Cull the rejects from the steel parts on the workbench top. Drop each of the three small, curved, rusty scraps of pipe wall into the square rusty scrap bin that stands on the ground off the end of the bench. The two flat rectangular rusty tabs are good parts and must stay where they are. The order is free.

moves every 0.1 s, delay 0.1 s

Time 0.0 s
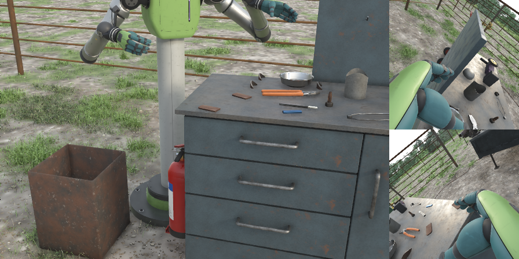C521 R452585701595530504506497400096t515488623i521606624m504606625r487607622l472604602e368615787 L601561750520538410403497477096t515512623i521394624m504394625r487393622l472396602e593599847

hold
Lm500502500
Li498500500m500519499r500511501l500502501
Li496500500m500544485r500542494l502524507
Li495500500m502556462r502564467l506554496
Lm502542456r503552448l507562468
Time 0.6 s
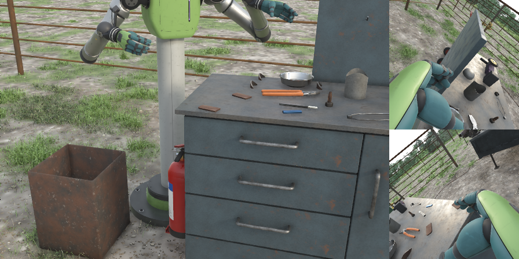C521 R452585701595530504506497400096t515488623i521606624m504606625r487607622l472604602e368615787 L602561750520538410403497477081t515512623i518394624m504438610r488435615l474421609e593599847

Li498500500m502519468r502524454l504539454
Lr501504475l502512462
Lm500502493
Lm500500495r500500498
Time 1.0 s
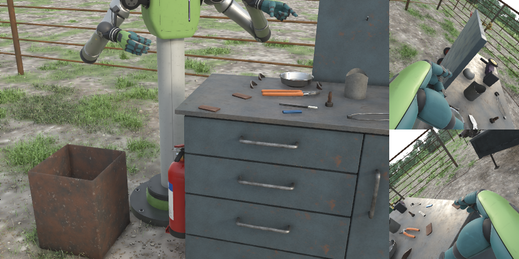C521 R452585701595530504506497400096t515488623i521606624m504606625r487607622l472604602e368615787 L602561750520538410403497477071t515512623i516395624m506457578r490460568l479461562e593599846

Rm500498500 Lr500500498l500500498
Ri498500500m500481499r500489501l500498501
Ri496500500m500456485r500458494l502476507
Ri495500500m502444462r502436467l506446496
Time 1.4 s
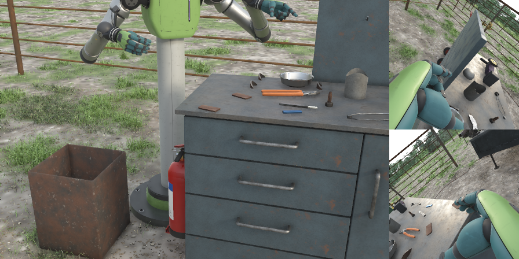C521 R452585701595530504506497400092t515488623i519606624m504585623r487592623l472598605e368615787 L602561750520538410403497477072t515512623i516395624m506456574r490460566l478461560e593599847

Rm502457456r503448447l507438468
Ri498500500m502481468r502475456l504461454
Rl502488462
Rm500499494
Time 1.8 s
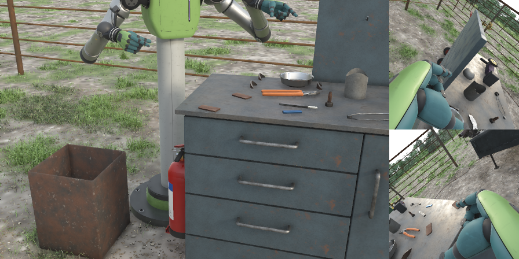C521 R452585701595530504506497400071t515488623i516605624m506544579r490539571l478539565e368615787 L602561750520538410403497477072t515512623i516395624m506456574r490460566l478461560e593599847

Ri499499500m500500495r500501495l501500494
R507502499499499501500t500506501i499494501 L500502496502500501500t500494501i499505501
R518506498499497502500t500511501i500489501l500500499 L501506489505499502500t500489501i499511501
R531510496498496503500t500512501i500486501 L503511481508498504500t500488501i500511501
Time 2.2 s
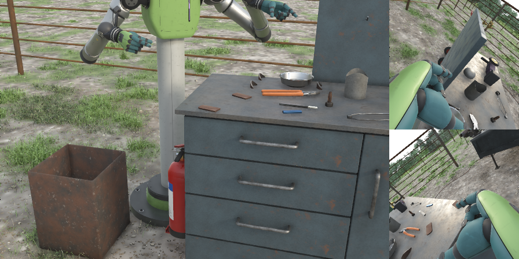C521 R456586700595532506508496400063t515493624i515599625m506544574r490540567l479539560e369615785 L602563748520541411403496476063t515507624i515400625m506456574r490460566l478461560e594598843

R542513495497494503500t500513500i500487500 L504515475511498505500t500487500i500512500
R547515496496493504500t500513500i500487500 L505517473512498506500t500487500i500513500
R549516496496493505500t500513500i500488500 L507517472512498507500t500487500i500513500e501495465
R548516497496493504500t500514500i500487500 L508517473512498506500t500486500i500513500
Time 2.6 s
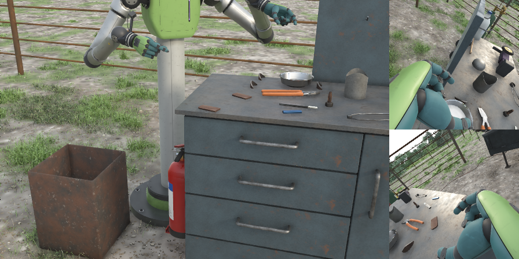C521 R476593699592538513518491402038t515509624i515582625m506544574r490540567l479539560e378619773 L604570736518558420404492472039t515491624i515417625m506456574r490460566l478461560e595597828

R547516498496493504500t500512500i500488500 L510517473513498506500t500488500i500512500
R548517499496493504500t500510500i500495500e535510480 L511518473513498506500t500490500i500512500
R548516499496493504500t500503500 L512518475512498506500t500492500i500505500
R549516501496493504500t501506499i501490498m500500499r500500498l500500499 L513519476512498506500t500497500i500505500
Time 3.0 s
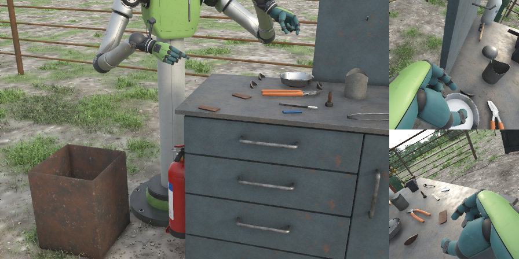C521 R496600699587544521529486405022t515521624i515573625m506543574r490540567l479539560e392623764 L608578725515573433406489467020t515478624i515430625m506456574r490460566l478461560e593595814

R548517501496493504500t499500500i500497500m501500500r500500499l501500500 L514519476512498506500t500497500i500503500
R548517502496493504500t500505499i500495499m501500500 L516519477512498506500t500501500i500501500
R547517502496493504500t501515497i501488497m500500498r500500498l500500498 L518519479512499506500t501491498i501509498m500500499r500499499l501500499e498487476
R547517503496493504500t500503500i500498500m499500500r500500501l499500500 L519520480512498506500t500498500i500501500m500500501r500499500l501500500e498485477
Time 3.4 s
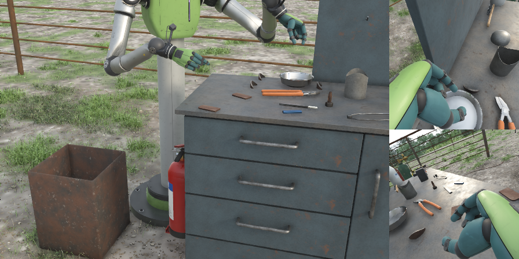C521 R517608700582551527541483410012t515527623i516565624m507543573r490540565l479539559e407623757 L615587715508586449408487463016t515475624i515432625m506456574r490460566l478461560e592590803

R547517504496493503500t499496501i499505501m499500501r500500501l500500501 L520520482512498506500t500493499i500506499m500500499r500500499l500500499
R547518505496493503500t499491502 L521521484512498506500t500488497i501511497m500500497r500500497l500500497
R548518506495493503500e529492483 L523522487512498506500t499502501i499498501m500500501r500500501l500501500
R541515506496494503500e519487477 L523522490512498506500m500500502l500500501
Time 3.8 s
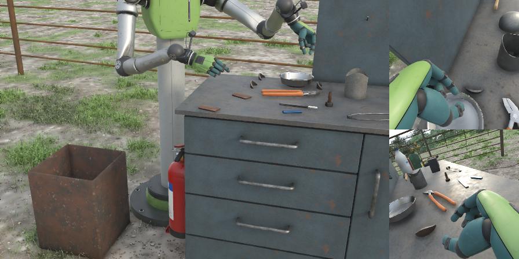C521 R538616703576556533551479417017t515524624i515569625m506543574r490540566l479539560e421621750 L624597709501594466411486458001t515465622i516441623m506457572r490460564l479461558e590584792

R532512504497495502500e512486477 L524522491512498506500i499491502m500500502r500500502
R520508502498497501500e508490485 L522519494511498505500
Re503496495 L518515498509499504500
L511509500505499502500
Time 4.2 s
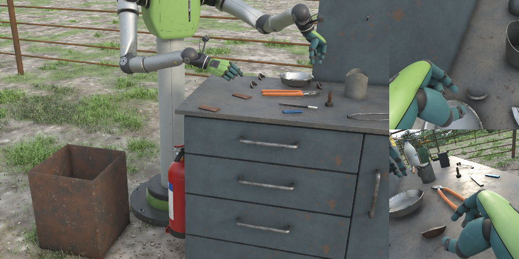C521 R547620704573559535556478420018t515523624i515570625m506543574r490540566l479539560e424617744 L633605707493598483413485453014t514474625i515433625m506457574r490460566l478461560e587575783

R499500500 L504504500
L501501500
hold
hold
R507502503 L501503498500501500500
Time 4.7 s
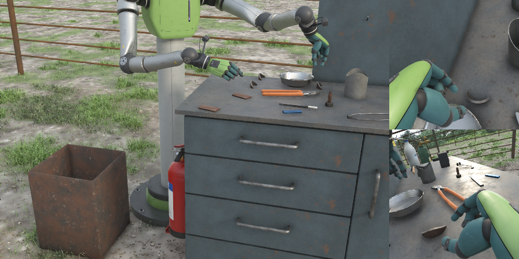C521 R547620704573559535556478420018t515523624i515570625m506543574r490540566l479539560e424617744 L634606707493598484413486453014t514474625i515433625m506457574r490460566l478461560e587575782

R517505508 L502508496500503500500
R524508511 L502514493500504500500
R526510513 L503520492500505500500
R524513512 L502523492500505500500
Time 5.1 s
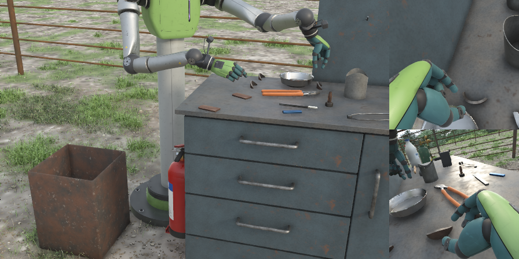C521 R555623707573559535556478420018t515523624i515570625m506543574r490540566l479539560e432618747 L635611704492598484411486456014t514474625i515433625m506457574r490460566l478461560e585575780

R520515510t500502500i500501500 L502524494500504500500
R514514507i500499500 L501523496500503500500
R509513505t501506499i501497500m500500499r500500499l500500499 L501522498
R504509502t500503500i500499500m501500500 L500518500
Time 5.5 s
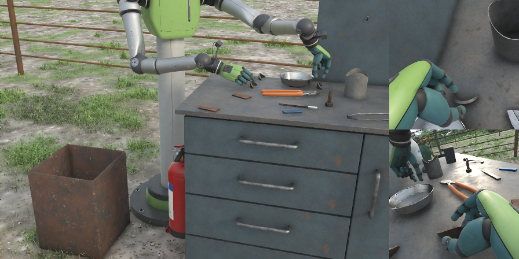C521 R562629711573559535556478420017t515525624i515570625m506543574r490540566l479539560e438619749 L636621702491599486409486462014t514474625i515433625m506457574r490460566l478461560e583577779

R501505500t500505500i500497500m501500500 L500515500
Ri499497500m500500501 L500512500
R500500500l500500501 L500508500
Ri500496500 L500505500
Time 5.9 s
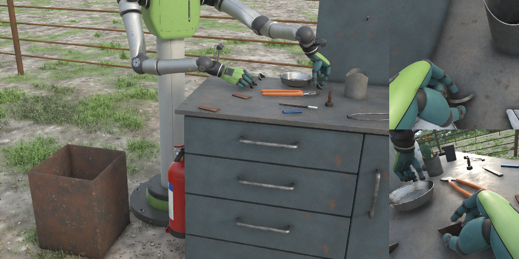C521 R563631712573559535556478420010t515530624i515566625m507543574r490540566l478539559e438619750 L636627702491598485409486462014t514474625i515433625m506457574r490460566l478461560e582578779

Rt500502500i500499500l501500500 L500502500
Rt501507499i501494499m500500498r500500499l501500499
Rt500504500i500496500m500501500r500500501l501500500 Lt501494500i500503500
Rt500504500r500500501 Lt501492500i500505500
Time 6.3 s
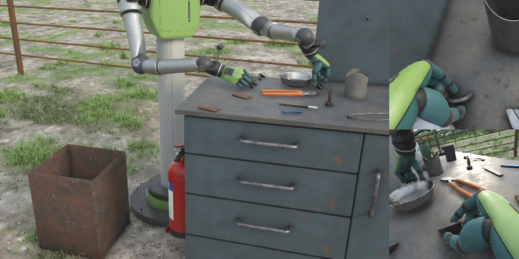C521 R563631712573559535556478420004t516534624i516563625m506543574r490540565l479539559e438619750 L636628702491598485409486462014t514474625i515433625m506457574r490460566l478461560e582578779

Rt499502501i500498501m500500501r500500501
Rt499504500i500496500 Lt500494499i500505500
Rt500504500i501495500 Lt499494499i500505500
Rt500506500i501495500 Li500505500
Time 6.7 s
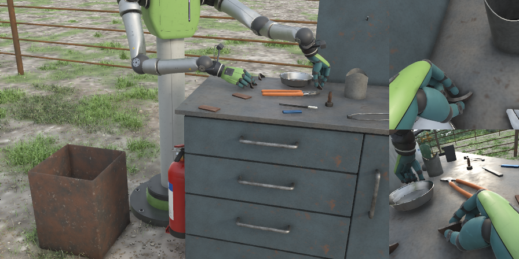C521 R563631712573559535556478420000t515537625i516559625m506543574r490540566l479539560e438619750 L636628702491598485409486462003t515465625i516438626m506457574r490460566l478461560e582579779

Ri500495500 Lt500496500i501505500
Rt500504499i500496499 Lt501497500i501505500
Rt501507497i501492497m500500497r500500498l500500498 Lt501496500i501506500
Rt501511495i502489495r500500497l500500497 Lt500497499i500504499
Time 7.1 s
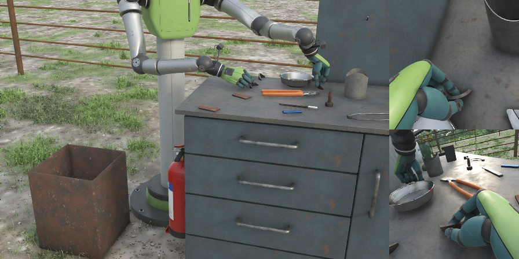C521 R563630712573559535556478420000t515539625i516556626m506543574r490540566l479539560e438619750 L636628702491598485409486462000t515462625i516443626m506457574r490460566l478461560e582578779

Rm500500497l501500497 Lt501493497i501508496m500500498r500500498l501500498
Rt501513495i502489496m500500497r500500497l501500497 Lt501489496i502511495m500500497r500500497
R500499500t501513496m500500497r500500497 L500499500i502510496m500500497l501500497
R500493500m500500497l500500498 L500493500t501489496i502510496m500500497r500500497
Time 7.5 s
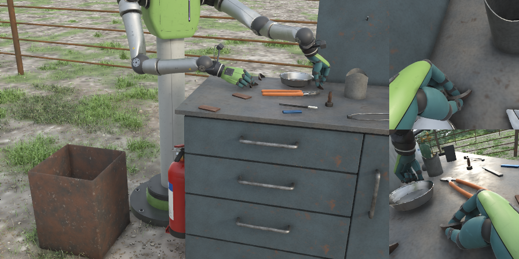C521 R563631712573559535556478420000t515540624i516555625m506544570r490540562l479539556e438619750 L636628702491598485409486462000t515461624i516445625m506457572r490460564l479461558e582578779

R500484500m500500497r500500497l500500498 L500485500m500500497r500500497l501500497
R498475500 L500476500m500500497
R495470501t502512496i502488496m500500497r500501497l500501498 L500470500t501491497i501511496m500500497r500500497l500500498
R490469502e492496491 L498466499m500500497l500500498
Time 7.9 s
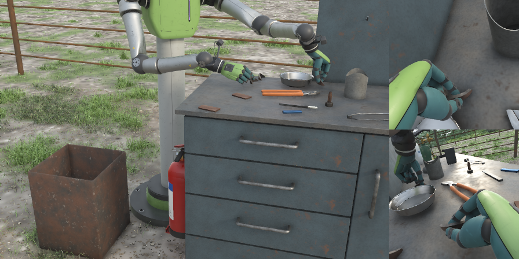C521 R562623712573559535556478420000t515540624i516556625m506544567r490540559l479539554e438618749 L636620702491598485409486462000t515460624i517444625m506456568r490460561l479461555e583576779

R488473502m500500497r500501498l500501498e486493484 L497469498
R492485501e489494488 L497482498m500500497r500499498l500499498
R497494500
Rm500501498r499501499l500501499 L500500500
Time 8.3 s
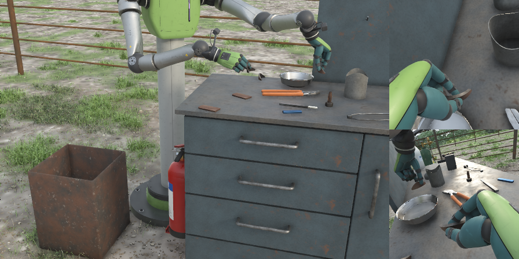C521 R559614712573559534556478420000t515540624i517555626m507544564r490541557l478540552e434616744 L635610701491598485409486462000t515460624i516444625m506456565r490460558l479460553e584573778

R500500500 Lm500499498r499499498l500499499
R497500500 L498500500500501500500
R487500499r500502499 L488498501500504499500
R473500497 L477497503499508499500r500498499l500499499
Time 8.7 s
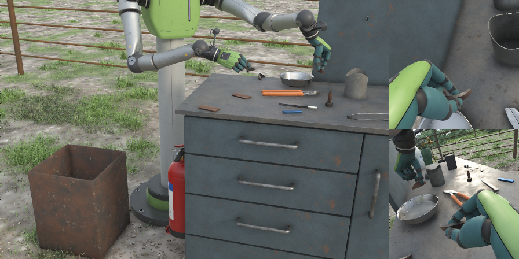C521 R557614712573559535556478420000t515540624i517555626m507545562r490542556l478541551e431617744 L634610702491599485408486463000t515460624i516444625m506455563r490459556l478459551e584575780

R460501497 L465496505499512499500e508522522
R451501497 L456496506500516498500e507522523
R447503498 L453496506500517498500e503520520
R446504499 L451498507500517499500e501519517
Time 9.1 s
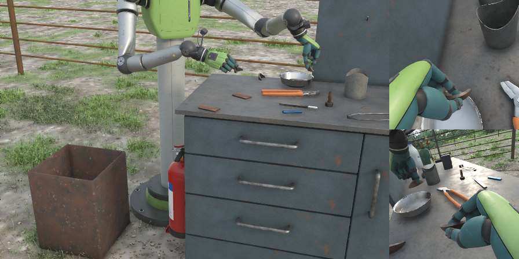C521 R539614711573559534556478420000t515540624i517555626m507545562r490543556l478541551e413618745 L618608704492599486402489482000t515460624i516444625m506455563r490457556l478458551e587585789

R446506500 L451499507500517499500e500516515
R447507502 L453500507500517498500
R449508503 L454500508500517499500
R448510504500500500500 L452501508500517499500
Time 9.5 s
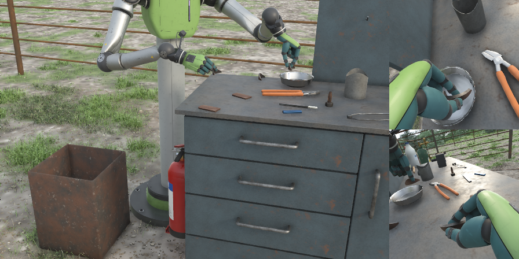C521 R516617711573559534556478420000t515540624i517555626m507545562r490543556l478541551e389613749 L597608707491599488401492507000t515460624i516444625m506455563r490457556l478458551e587592795

R448511503500503500500 L452502508500517499500
R449513502500507500500 L453504508500517499500
R449514500500512501500 L454504509500516498500e496508505
R449515499500515501500 L454505508500516498500e496507503
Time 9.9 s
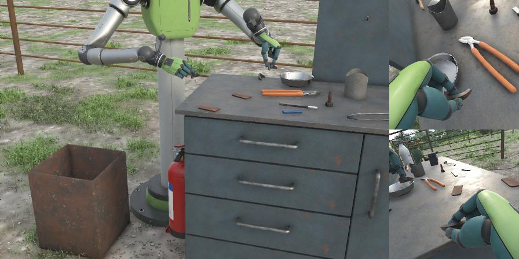C521 R493622712575559528549478416000t515540624i517555626m507545562r490543556l478541551e368606760 L576609711491599489405495532000t515460624i516444625m506455563r490457556l478458551e585596798

R448516500500517500500 L453506509500517499500e495508503
R450517501500518500500t503512496 L454507509500516499500
R450519502500518501500 L454508509500517499500
R449520502500518501500 L453510509500517498500
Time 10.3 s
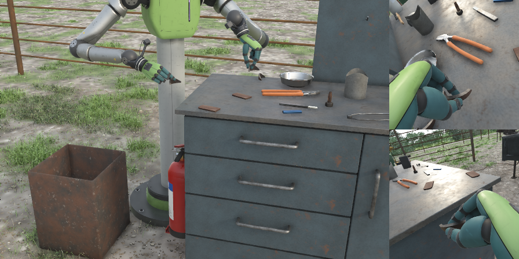C521 R471629711580560508526478406000t515540625i517555626m507545562r490543556l478541551e357604784 L556612715492599491416498554000t515460624i516444625m506455563r490457556l478458551e581600799

R451521503500518501500 L456512508500516498500
R450523505500518501500 L457514508500516499500
R451524507500518500500 L465513507499514499500e494506501
R451525507500518500500 L475514505499510499500e497504502
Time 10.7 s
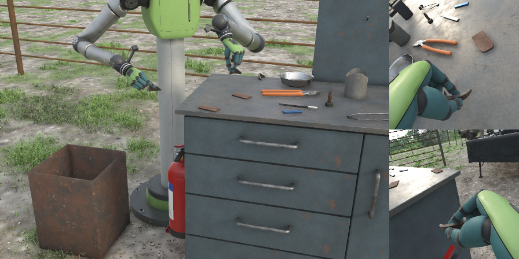C521 R450637712579561488502478402000t515540625i517555626m507545562r490543556l478541551e357604808 L537617718493599493431500573000t515460624i516444625m506455563r490457556l478458551e578604799

R452526508501519501500 L488520503500505500500
R453527509501519501500 L496524501
R455528511500518501500 L500520501
R456529512500517501500 L500512500t500494498i501508497
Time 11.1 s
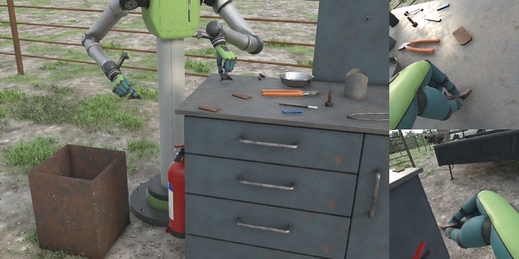C521 R429648715572561468476478405000t515540625i517555626m507545562r490543556l478541551e365603829 L532626719493599493436501577000t515460624i516444625m506455563r490457556l478458551e577607802

R457530512501518501500 L501506500t500498499i500502499
R459531513501518500500 Lt500501500i500499500
R460532514500518500500 Lt500501500i500499500
R460532514500518501500 Lt500502500i500498500
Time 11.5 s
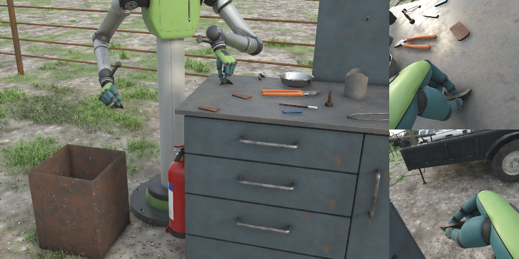C521 R410661719561562450452479415000t515540625i517555626m507545562r490543556l478541551e378605841 L532628719493599493436501577000t515461624i516443625m506455563r490457556l478458551e577607803

R463532515501518501500 L500499500t500502500i499498500
R464534515501518500500 Lt500507500i499494500m500500502r500501502l500501501
R465535516500517500500 L500498500t500513500i499489500m500502504r500502504l500502504
R467536516500517501500 L500497500t500512500i499490500m500501507r500503505l501503504
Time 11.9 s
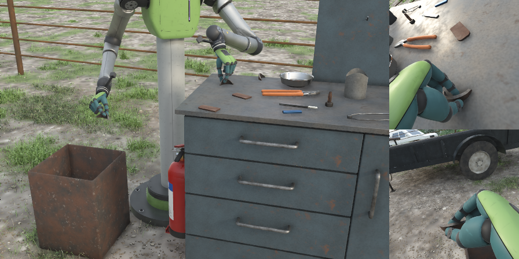C521 R392676725546562436431479430000t515540625i517555626m507545562r490543556l478541551e391610845 L532628719493599493436501577003t515466624i515439625m506455564r490458557l478459551e577607803

R469538517501518501500 L500492500i500493500m500500504r500501506l501501505
R470538517501518500500e527516491 L500484499t500504500m500500503
R471539517501518500500e516514486 L500474499m500500502r500500504l500500502
R473540516501518500500e508514483 L499469500m500500502l500500502
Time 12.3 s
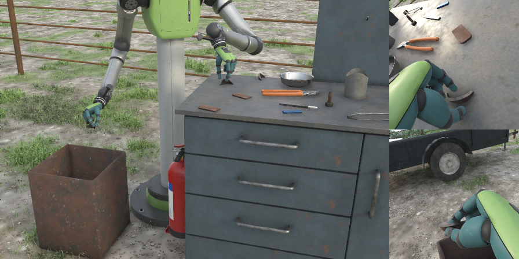C521 R377692732527563427416479450000t515540625i517555626m507545562r490543556l478541551e401616841 L532623719493599492436501577017t515476624i515430625m506456569r490459563l479460557e577605800

R475542517501518500500e505514479 L500470500m500500502r500500502
R476543517501518501500e508517474 L499476500m500500502l500500502
R477544517501518501500 L500487499m500500502r500500501
R481542516501517500500 L500496499m500500502l501500501
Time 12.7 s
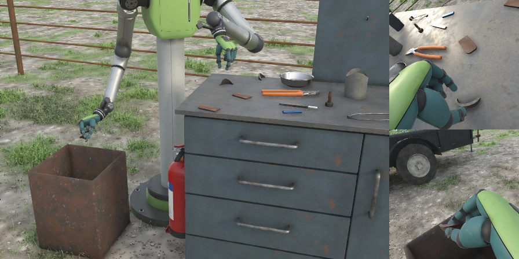C521 R365711739507563423406479474000t515540625i517555626m507545562r490543556l478541551e404623830 L532611719493599492436501577018t515476624i515430625m507457572r490459565l478461559e577602795

R485536513501515500500 Lm500500502
R490526509501511500500
R495513504
R498504501501502500500
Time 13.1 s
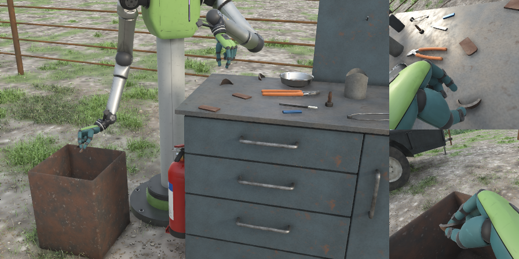C521 R359724745492564423403479492000t515540625i517555626m507545562r490543556l478541551e406628819 L532611719493599493436501577018t515476624i515430625m507457574r490460566l479461559e577602795

hold
hold
Rt502509497i501492497 L507493500498497502500
Rt500503499i500498499 L515485499495494504500
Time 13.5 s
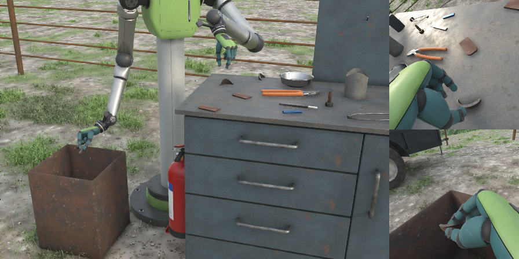C521 R358725745491564424402479493000t515540625i517555626m507545562r490543556l478541551e406628818 L532610719493599492436501577018t515477624i515430625m507457574r490460566l479461559e577602795

Rt500499500i500501500 L522478499492491506500
Rt500499500i500501500 L525473498489490508500e513496512
Rt500498500i500502500 L528470498488489508500
R501498499t500498500i500502500 L529470499488488507500
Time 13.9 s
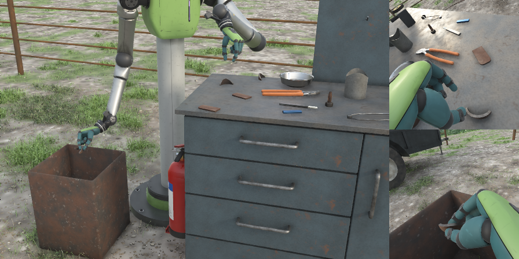C521 R358724745492564424402479493000t515538625i516557626m507545562r490543556l478541551e406628819 L542600718485596477426504567018t515477624i515430625m507457574r490460566l479461559e582601800

R504489496500497500500t500493500i499506500m500500502r500499502l500499501 L528471499487488506500
R508477493500494500500t500488500i499511500m500499507r500496504l501497503 L528471498486488505500
R513465489499492500500t500487500i499511500m500499505r500499505l501498505e497486535 L527472498487488504500
R517456486499490500500m500499507r500499503e488481538 L526472498487488503500
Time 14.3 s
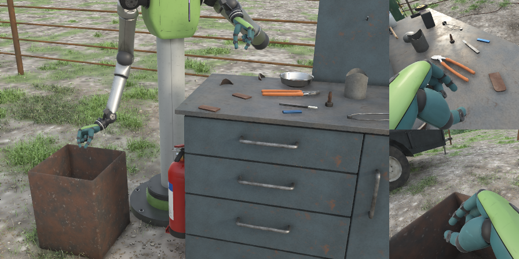C521 R361717742496564424403479487009t515530625i516565626m507544566r490541559l478539553e406624828 L554587717482588456415508552018t515477624i515430625m507457574r490460566l479461559e585600804

R521454485499488500500m500500505r500501505e485479535 L526472499486489503500
R524454484499487500500m500500505l500501503e486480530 L526472499486488502500
R526454483499488500500l500500504e483480524 L526473498486488501500
R527455484499488500500m500500502r500500502l500500503e478480520 L525472497486488500500
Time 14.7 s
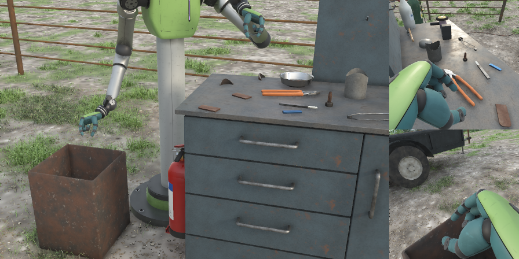C521 R371697736509564424407479471019t515523625i515570626m507544573r490541564l479539557e401616842 L566574716488576436407513533018t515477624i515430625m507457574r490460566l479461559e587599806

R529457484499488500500e474481514 L525473498486488499500
R530459484499488499500r500499501e469481509 L524474498487488499500
R532459484499488499500r500499501e462481503 L520478498489490498500
R534460485499488500500e455480495 L515484498491493498500
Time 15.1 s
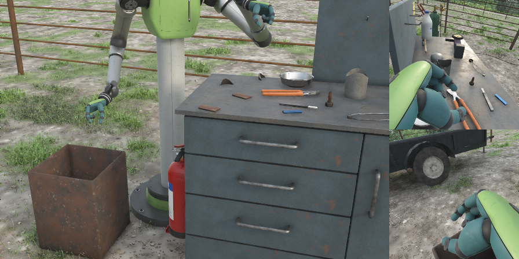C521 R385679729523563426413479456019t515523625i515570626m507543574r490541565l478539559e388607846 L577562714501562422403519513018t515477624i515430625m507457574r490460566l479461559e588597806

R536462485499488500500e458483490 L508492499495496499500
R537465487499488499500e472489491
R539464487499488499500
R539466488500488500500 L500500500
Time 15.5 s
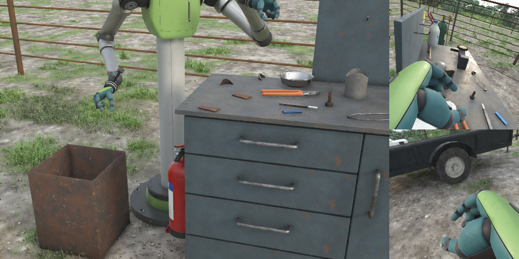C521 R402662724536563431422479441019t515523625i515570626m507543574r490540566l478539559e375602842 L580558714506557418402521507018t515477624i515430625m507457574r490460566l479461559e588597806

R541467488500488500500
R543468488499488499500
R544469490499488499500
R544471491499488500500
